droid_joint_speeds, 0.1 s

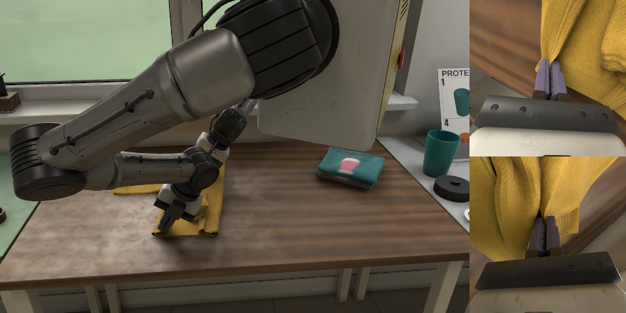R joints 54 50 -107 117 7 -52 -12, 406 -182 32, 52 23 -82, 75 33 57, 3. L joints 62 18 -121 114 27 -92 49, 346 72 27, 46 20 -87, -79 -35 -50, 3. Torso joints 495. Base. Camera -123 663 584, 38 -80 -46, -90 -43 -1

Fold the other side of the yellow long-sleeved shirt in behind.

[0.00, 0.00, 0.00, 0.01, 0.00, -0.01, 0.00, 1.00, 0.02, -0.01, -0.03, 0.01, 0.02, 0.00, 0.03, 0.68, -0.003, 0.000, 0.000, 0.00]
